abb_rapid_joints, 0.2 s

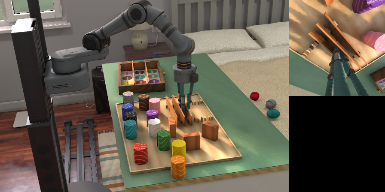R joints -15 51 51 82 -15 56 39, 568 -219 46, 0 1 -100, -100 1 0, 22. Torso joints 799. Base. Camera 156 -1715 861, 14 89 -44, 98 -18 -5
MoveAbsJ [-14.5,50.7,50.5,81.6,-14.6,56.2,39.4], vmax, fine, tool0;
g_MoveTo 22.4;
Set_torso [798.7];
Set_base [0.0,0.0,0.0];

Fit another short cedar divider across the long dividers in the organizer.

MoveAbsJ [-14.5,50.6,50.4,81.5,-14.6,56.4,39.4], vmax, fine, tool0;
g_MoveTo 0.4;
